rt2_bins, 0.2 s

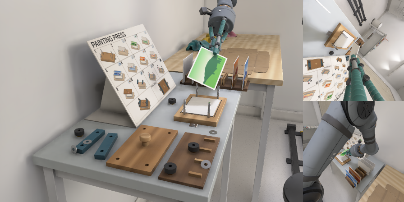R 554 256 178, -1 80 -61, -99 6 9, 5. Base. Camera 372 1311 416, 35 -86 -37, -93 -37 -2

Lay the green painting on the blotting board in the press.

0 130 167 123 108 170 107 254 128 128 128
